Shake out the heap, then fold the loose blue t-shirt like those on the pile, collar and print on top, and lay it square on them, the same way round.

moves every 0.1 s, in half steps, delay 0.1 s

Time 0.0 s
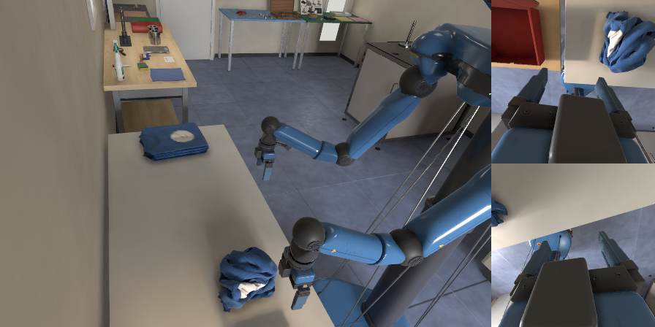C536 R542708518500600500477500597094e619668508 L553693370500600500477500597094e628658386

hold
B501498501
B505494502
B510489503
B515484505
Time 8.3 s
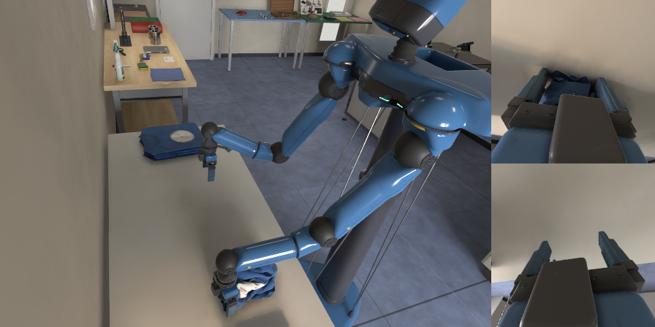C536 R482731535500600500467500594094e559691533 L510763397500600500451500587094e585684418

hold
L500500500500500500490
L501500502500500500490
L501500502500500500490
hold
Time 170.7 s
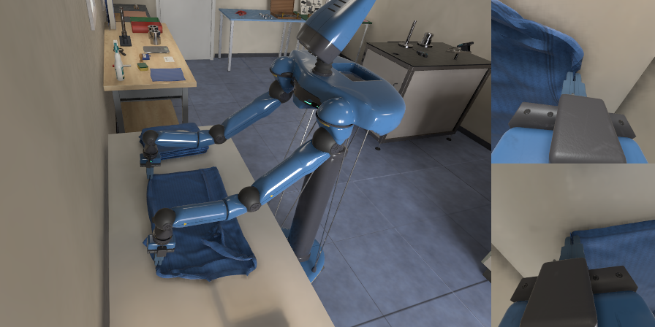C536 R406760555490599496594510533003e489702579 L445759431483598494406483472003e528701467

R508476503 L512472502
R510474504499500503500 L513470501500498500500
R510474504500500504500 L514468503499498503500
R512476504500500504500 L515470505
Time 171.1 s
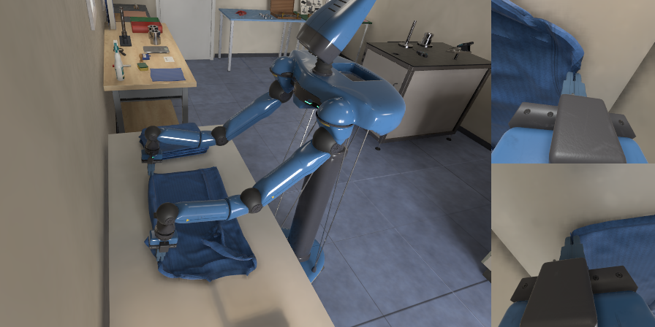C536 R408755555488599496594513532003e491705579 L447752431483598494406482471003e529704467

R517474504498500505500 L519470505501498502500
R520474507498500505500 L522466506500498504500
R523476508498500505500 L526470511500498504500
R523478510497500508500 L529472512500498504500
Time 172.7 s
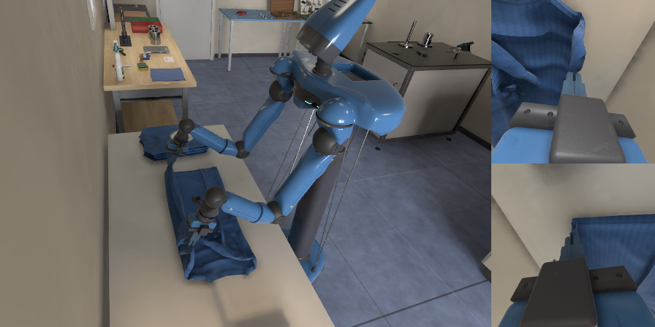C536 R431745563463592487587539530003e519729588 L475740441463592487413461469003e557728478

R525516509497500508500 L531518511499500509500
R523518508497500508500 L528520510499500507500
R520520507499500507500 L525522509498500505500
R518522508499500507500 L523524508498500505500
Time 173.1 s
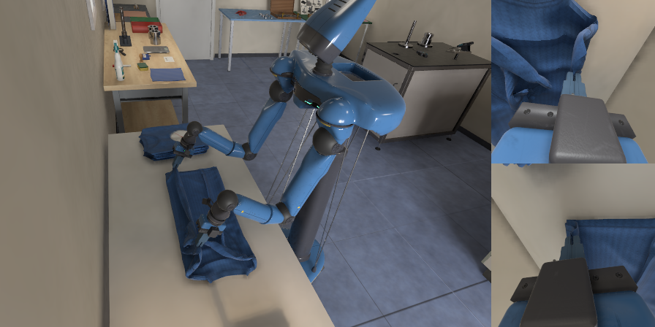C536 R437748565458589485585545529003e529733591 L482744443458590486416456470003e567733482

R516522507498500505500 L520526507498500505500
R513520505498500505500 L516524507498500505500
R510518503 L513520505
R507516501499500503500 L510518503499500503500
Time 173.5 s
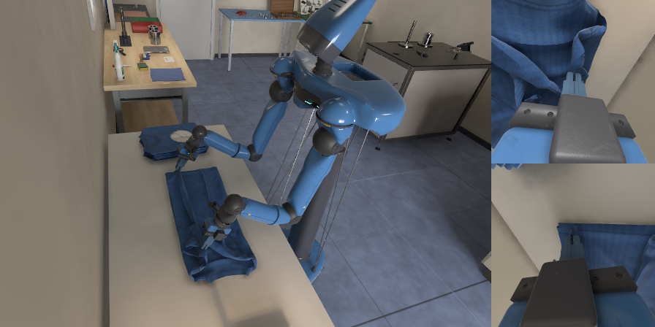C536 R440753567454588484583548529003e536735593 L486750445455588484417452471003e575735486

R505512502499500503500 L507514501499500503500
R505508502 L505510502499500503500
L503504501
R500500500
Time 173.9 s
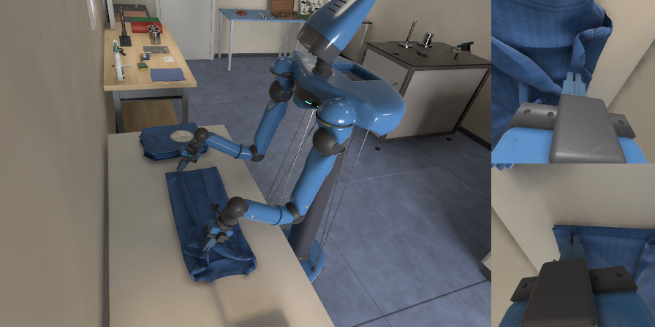C536 R441756567454587484582549528003e540736594 L488753445453587484418451471003e579736488

hold
hold
hold
hold
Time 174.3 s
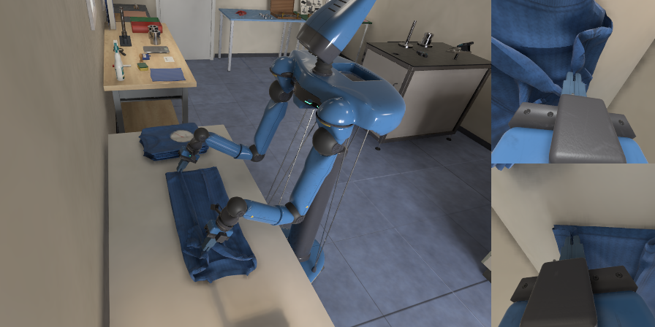C536 R441756567453587484582549528003e540736594 L488752445453587484418451471003e579736488

hold
R502502499501500502500 L500502500
R503506501 L503504501
R505510502 L503508503
R505512502 L503510503499500503500
R505512502 L504514500
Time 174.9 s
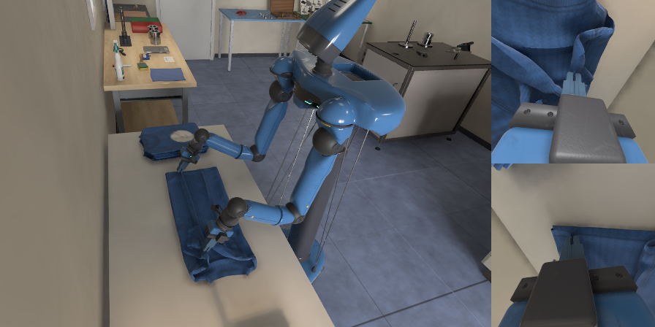C536 R441757567453587484582550529003e541736594 L488754446453587484418451471003e580737489

R507512501 L504514500
R505510502 L503514501
R503508501 L500510500
L500506500
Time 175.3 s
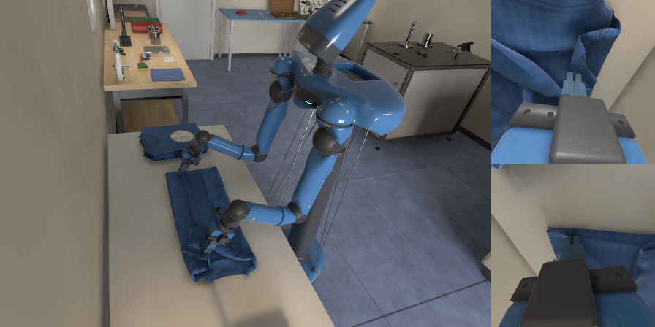C536 R443759567453587484582550529003e543737594 L489757446452586484419450471003e582737490

hold
hold
L500498500
R500500500498500501527 L500498500500500500527
L500498500
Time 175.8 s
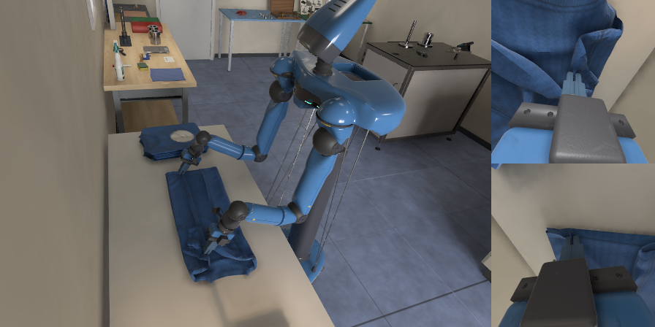C536 R443760567453587484582550529003e543737594 L489757446452586484419450471003e582737490

R501498502 L500498500
R501496502 L500496500
R502494499 L503494501
R507492501 L505492502499500498500
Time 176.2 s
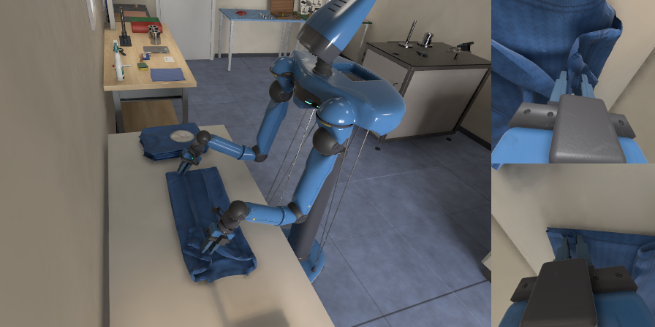C536 R443759568452586483582550528023e544737595 L489757446452586484419450471030e582737490

R512492504 L508490503
R516490507 L510484504
R518488508 L515482505
R518484508502498499500 L516480507
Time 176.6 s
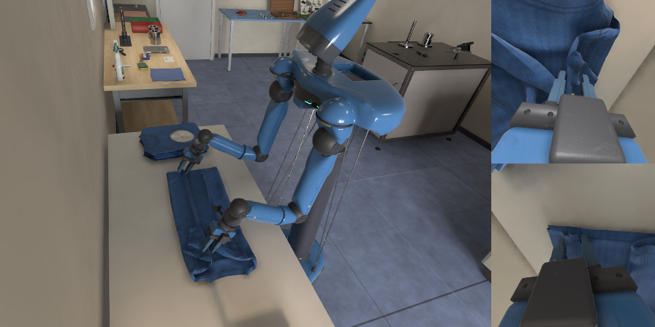C536 R445758568453586483582550528030e545737595 L490755446453587483418450471030e582737490

R518482508501498497500 L516480507501500497500
R518482508 L514478507
R520482507501500497500 L512474508501500497500
R519480505500500496500 L510472509500500496500
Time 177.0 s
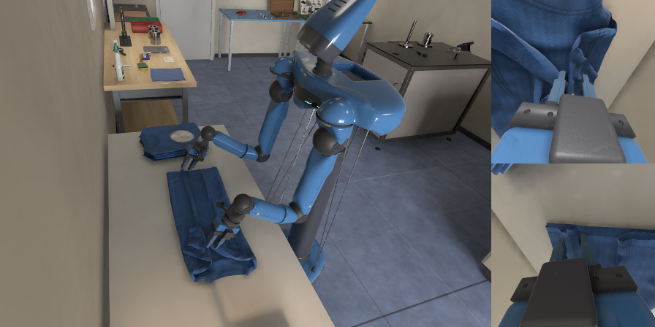C536 R449754570453587483582550529030e547737596 L494750448454587484418451471030e583737490

R517478504500500496500 L507472508502500495500
R514476503503500497500 L502470510
R513474501503500497500 L498470512501500497500
R514472497500500496500 L496468512
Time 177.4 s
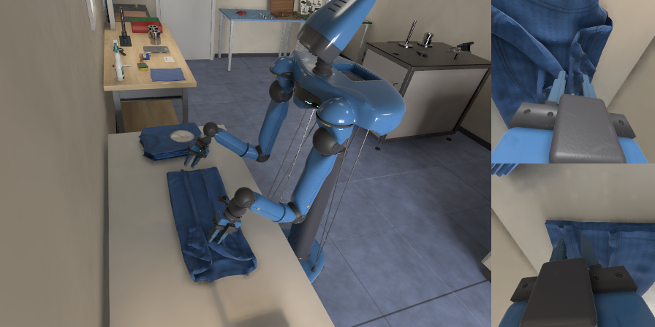C536 R453749571456588484583547530030e547737595 L495744450456589484416454471030e580737489

R513472495 L495466513
R512470493501500497500 L493464514
R513470490 L492462516499502503500
R513468488 L490462517497500508500
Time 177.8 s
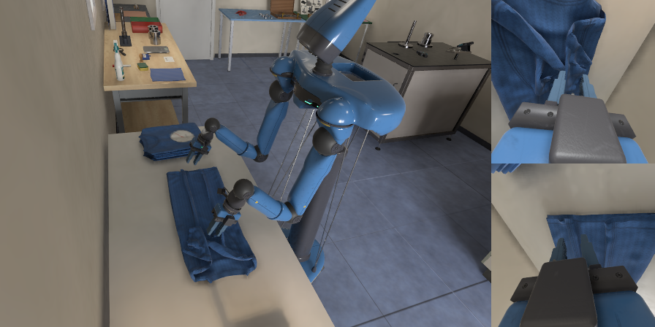C536 R456743570458589485584545530030e544737594 L494736453457589484416454471030e575736487

R511468489 L488462518497500510500
R506480493 L492476512498500505500
hold
hold
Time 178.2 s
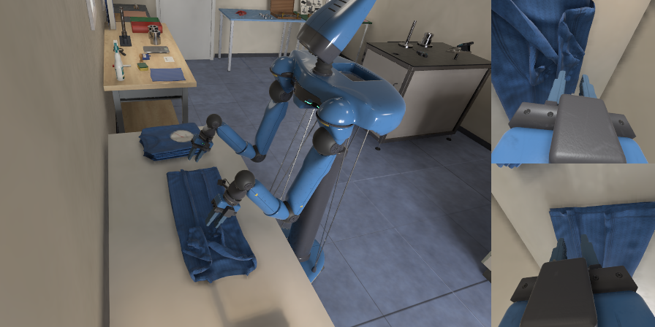C536 R458737568458590485584545530030e541736593 L492729456452586483418449472030e572735487

hold
R500498500
R500492500e502492499 L500492500e502492499
R502480499e503480501 L500480500e502480499
R502466499e503468501 L500466500e502468499
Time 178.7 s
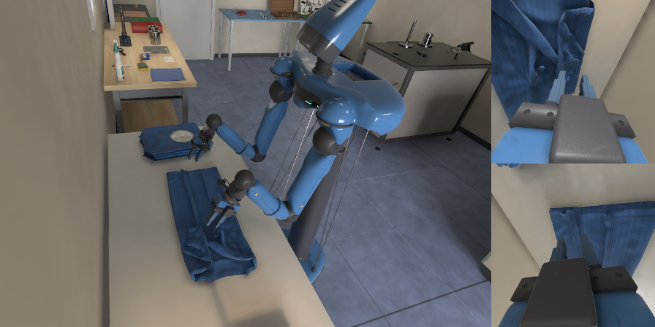C536 R458736568458590485584544530030e541736593 L492728456453586483418449472030e572734487

R500456500e500460500 L500456500e497460499
R500446500e495456498 L500446500e494456496
R500448500e495458498 L501448502e495456498
R500456500e500458500 L500456500e500458500
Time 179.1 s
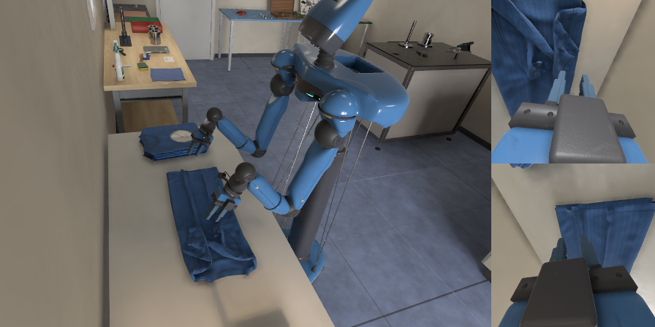C536 R459727568458590485584544530030e541727593 L492719456452586483419449472030e571726487

R500458500e502458499 L500458500e500458500
R500458500e503458501 L502458499e502460499
R500458500e500458500 L502458499e500460500
R500460500e503460501 L500460500e503460501
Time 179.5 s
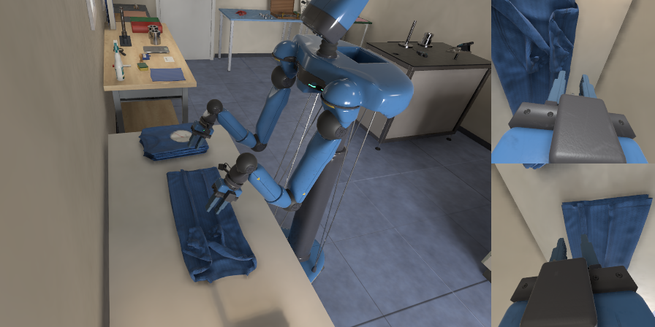C536 R458717568458590485584545530030e540718593 L492709456453586483419449472030e571716487

R500458500e503460501 L500458500e500460500
R501458502e503460501 L500458500e500460500
R500460500e503460501 L500460500e502460499
R500466500e507460501 L500466500e508462503
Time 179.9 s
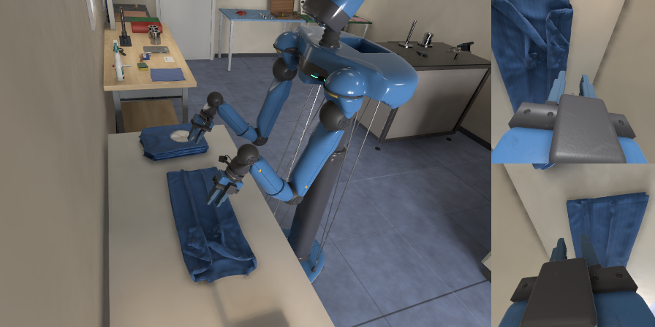C536 R458708568458590485584545530030e540708593 L492700456453586483419449472030e571707487

R500478500e510468503 L501478502e510470504
hold
hold
hold
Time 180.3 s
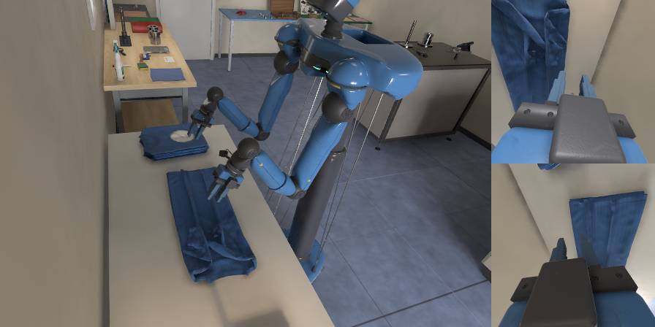C536 R458703568458590485584545530030e542702593 L492695456452586483419449472030e573700488

hold
hold
hold
B499503499
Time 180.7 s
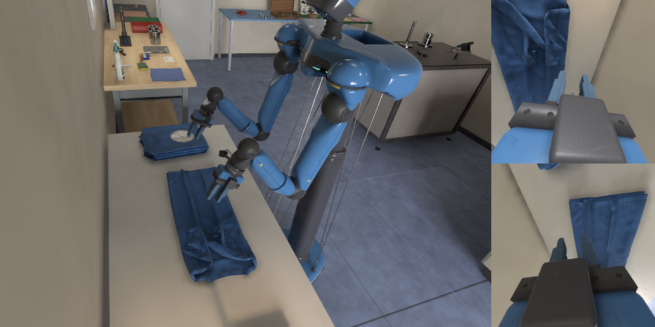C536 R458703568458590485584544530030e541702593 L492695456453586483419449472030e573701488

B497509497
B495515494
L504500494 B493521492
B491526490
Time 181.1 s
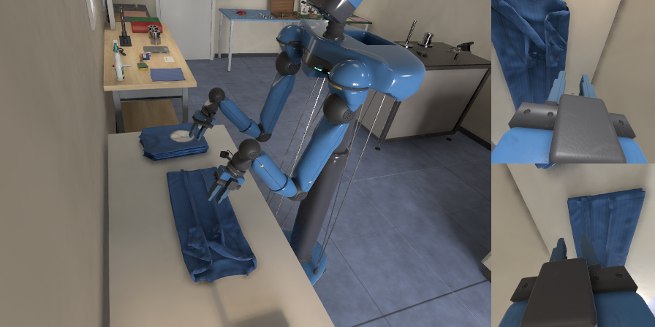C536 R461703566458590485585544529030e544702591 L493695454452586483418450473030e574701485

B489531488
B488535486
B487539485
B486542484
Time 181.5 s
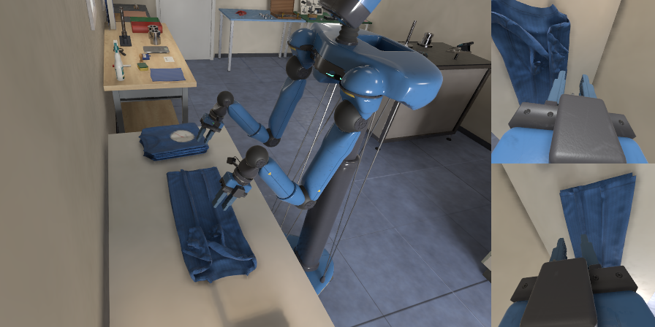C536 R471703559458590487586544526030e554702581 L499695446452586485417449476030e580701474

B484545482
B484548481
B484550481
B483550480
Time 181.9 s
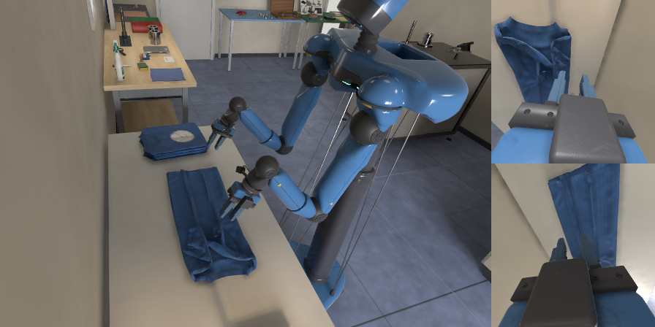C536 R485703548457590489587544521030e568702567 L507695434451586488416449481030e589701459

B483550480
B483550481
B483549481
B484547481
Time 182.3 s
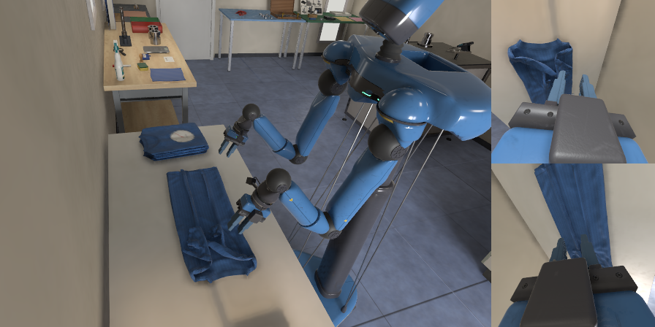C536 R499703536456590492588544515030e584702550 L514695421450586491415449486030e597701440

B485545483
B486542484
B487538485
B489534487
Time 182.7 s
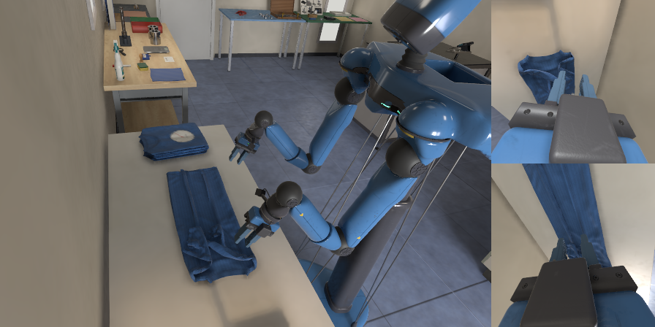C536 R511703525456590495589545511030e596702533 L520695409450586494414449490030e604701424

B490528489
B492523490
B494518493
B496513495
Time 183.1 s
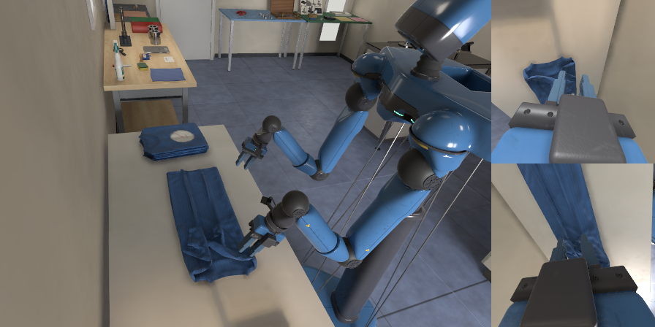C536 R518703518456590496589545508030e604702523 L523695401450586495414449493030e608701413

B497507497
hold
hold
hold
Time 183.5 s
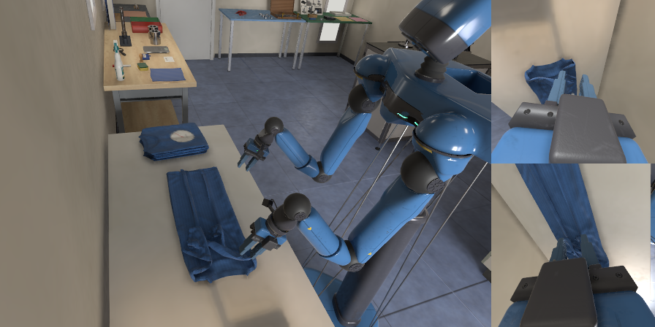C536 R520703516456590496589544507030e606702519 L523695400450586496414449494030e609701409

hold
hold
hold
R501500493502496499535 L496500500499502498526
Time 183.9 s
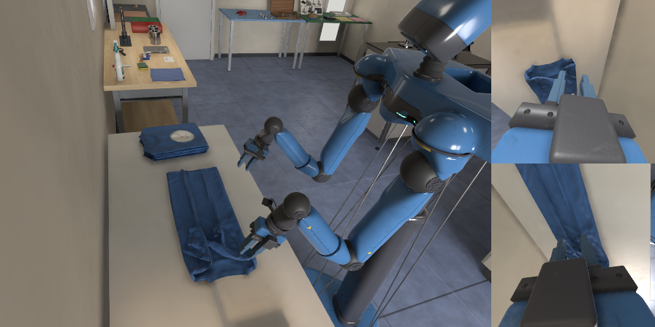C536 R519703516456590496589544507030e606702520 L523695400450586495414449494030e609701409

R501500487502492499500 L488500503497506499500
R499500481504490500500 L482500503497508497500
R498500475504486500500 L476500504496510495500
R501502465506480500500 L471502503494514496500
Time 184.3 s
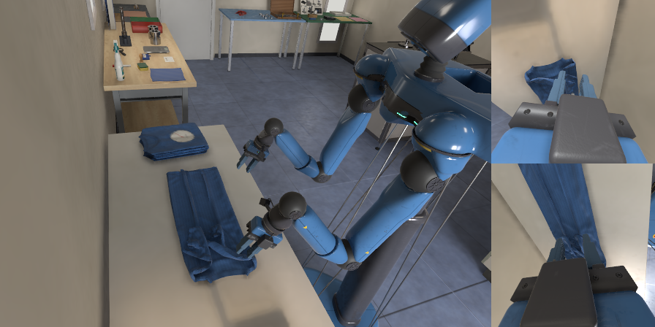C536 R519703513456590496589544514044e606702519 L520695400451587496413451499030e606700409

R503504460508476499500 L467506503494516496500
R503506454510472498500 L461510505493518494500
R502508447510470498500 L457510507491522493500
R504510446511468500500 L457514507490522491500
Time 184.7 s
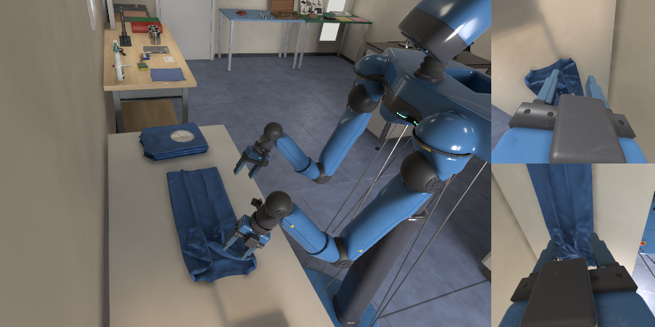C536 R520704503458591493584541534065e605702517 L512697401455589498412455513056e600698409

R506512446511468500500 L460518508491522493500
R506514446510468498500 L463520509491522493500
R507516448510468498500 L463520509491522493500
R509518449511468500500 L464524508491522493500
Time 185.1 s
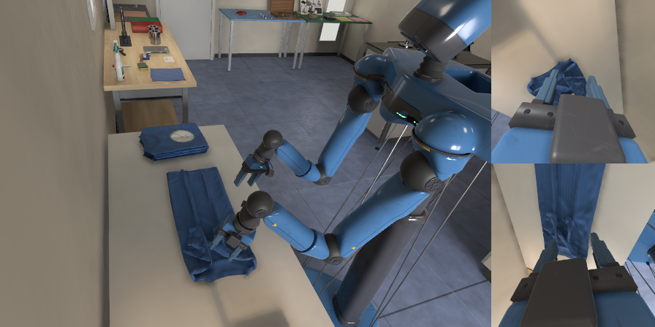C536 R521707491461592491573537557065e605702514 L503701403460592498413463531056e592694409

R509520447511468500500 L467526509491522493500
R509522449510470498500 L470526510491522493500
R509522449510470498500 L470528512491522493500
R509524449510468498500 L472532511491522493500
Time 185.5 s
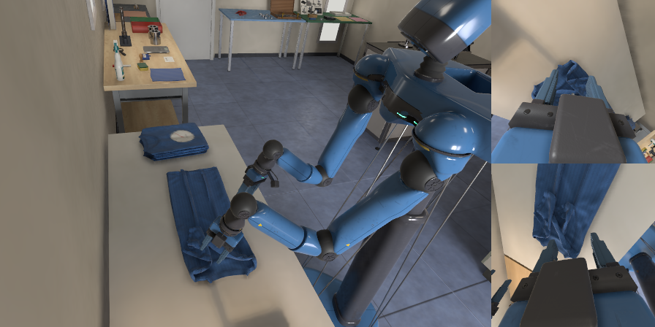C536 R523712480464593490558530576065e605701512 L495707405465594498418471548056e587691410

R512526450508468499500 L477534512491522493500
R512528450509468501500 L477534512491522493500
R512530450511468500500 L479534513491522493500
R512530450510468498500 L482536514491522493500
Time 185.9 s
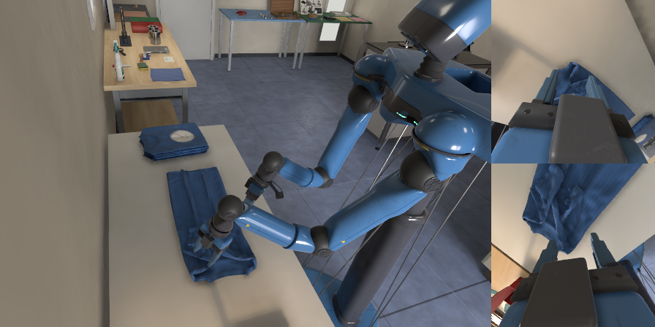C536 R525718468467594489537523590065e605701509 L490715408470595496426480564056e582689411

R512532450510468498500 L482538514491522493500
R513534452511468500500 L486540514491522493500
R513534452511468500500 L489540515491522493500
R513534452510468498500 L492540516491522493500
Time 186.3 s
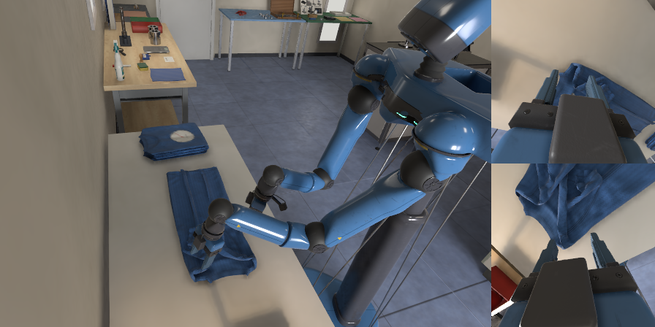C536 R527726457471595490514515598065e605701506 L486724411475597494437489577056e579686413

R513536452510468498500 L492542516493522494500
R515542451511468500500 L494552517495522493500
R515546453509470501500 L495558519496522495500
R513550458506472500500 L494560517496520495500
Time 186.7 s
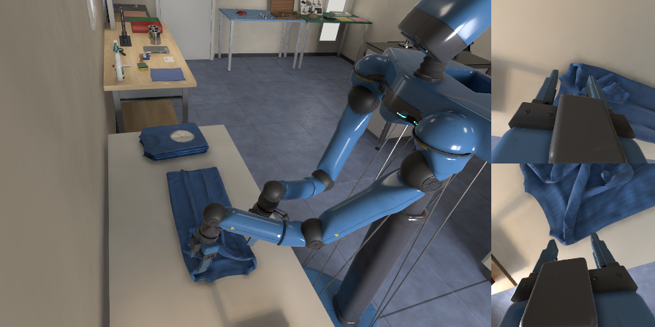C536 R530735446474596491490506599065e604700502 L485735415479598493451496587056e577685415

R513554464506476500500 L495558515498518496500
R514552471504480500500 L498548512498516496500
R512544476504482500500 L500540511498512496500
R508532484503486501500 L499530509499508498500
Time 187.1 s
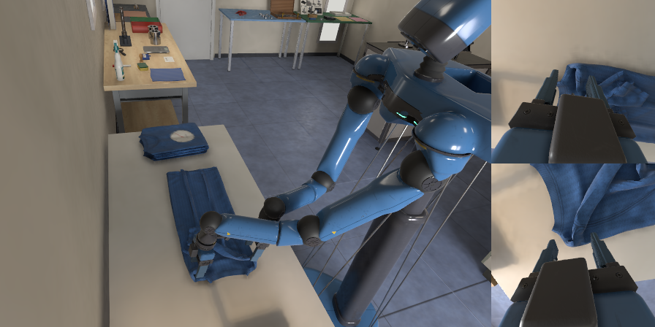C536 R533746439476597491472502596065e604699500 L484747418482598493463499593056e574683416

R506522489503492501500 L500520506500506500500
R504512494 L499508503500504500500
R501502497500498500500
hold
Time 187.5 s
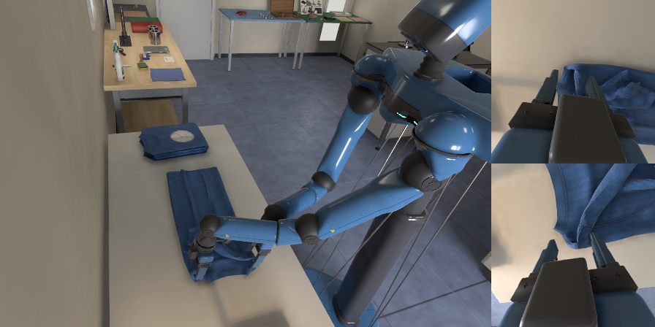C536 R534751436476597492467500594065e604699499 L483751419482598494467500594056e573681417

hold
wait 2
R503500501500498500500 L500502500501502502500
R503502501503494501500 L502506499501506502500
R503508501503488501500 L502510499503510501500
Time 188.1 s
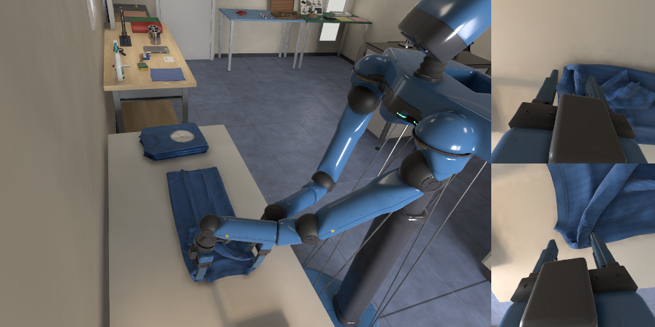C536 R534751436476597491466500594065e604699499 L483751419482598494467500594056e573682417

R504512500503484501500 L502514499503510503500
R504518500504484500500 L502520499503512503500
R503522501504484500500 L502522499504512500500
R500526500503486501500 L500524500504510500500
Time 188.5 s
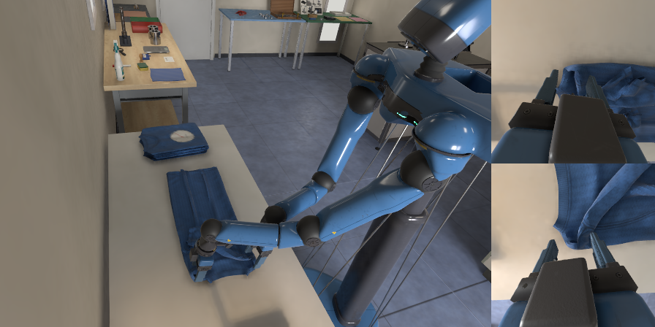C536 R535753436476597491456497590065e604699499 L484754419480598498475497597056e574683416

R500528500503488501500 L500528500503508501500
R503528501 L502526499501504502500
R503522501 L501518502
R501514502 L501510502
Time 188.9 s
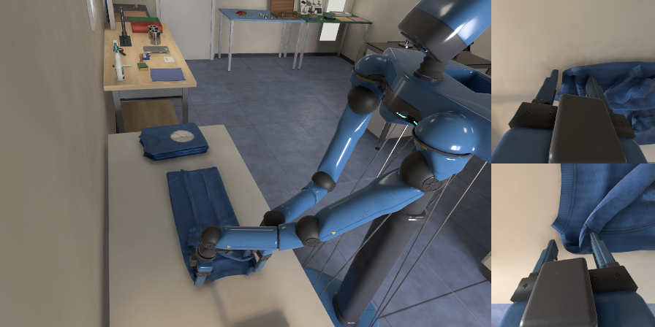C536 R535760437476597491449495586065e604699499 L484760419479598501481495598056e573682415

R500504500
hold
hold
hold
hold
